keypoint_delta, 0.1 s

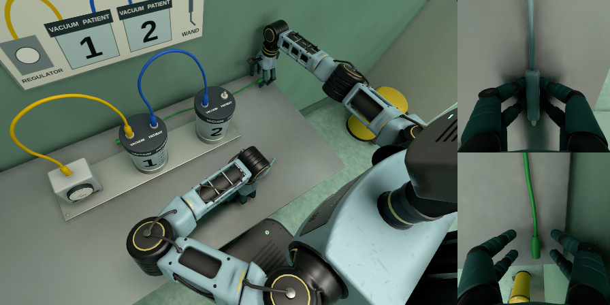R 240 798 792, -1 100 -2, -48 1 88, 52, tips 19 -34 131, 19 34 131, -19 35 131, -19 -34 131. L 143 816 293, 0 100 0, 54 0 -84, 12, tips 19 13 130, 19 -16 130, -19 -15 130, -19 14 130. Base. Camera 831, 12 88 47, 99 -13 0

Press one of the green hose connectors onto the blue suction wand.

R502482499499501497495500505t500500500i500500500m500500500r500500500 L500500500493500510506500489t500463475i500551442m500551440r500450444
